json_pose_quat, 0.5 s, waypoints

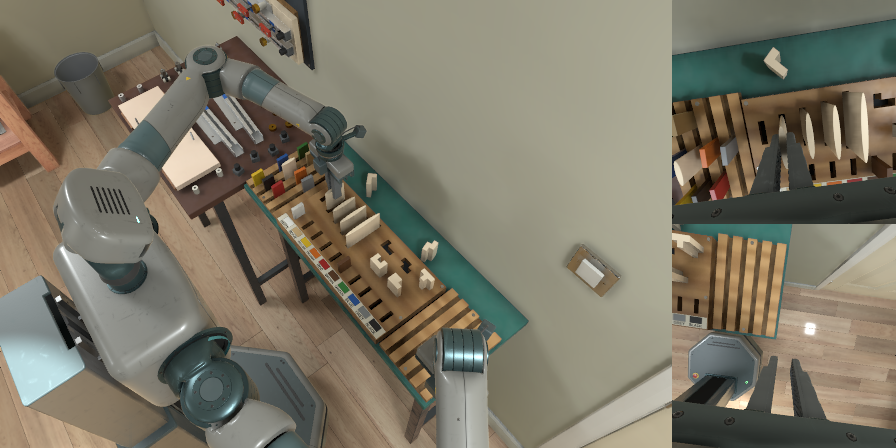R 407 -433 168, 0 0 -100, -1 -100 0, 21. L 575 152 69, 0 0 -100, -1 -100 0, 10. Base. Camera 144 -550 1200, 28 46 -84, 80 -60 -6
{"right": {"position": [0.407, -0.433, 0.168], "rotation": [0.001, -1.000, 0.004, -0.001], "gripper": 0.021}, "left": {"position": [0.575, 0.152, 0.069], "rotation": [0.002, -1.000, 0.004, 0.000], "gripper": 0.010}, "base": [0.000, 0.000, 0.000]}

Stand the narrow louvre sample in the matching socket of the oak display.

{"right": {"position": [0.407, -0.433, 0.167]}, "left": {"position": [0.575, 0.153, 0.054], "gripper": 0.000}}
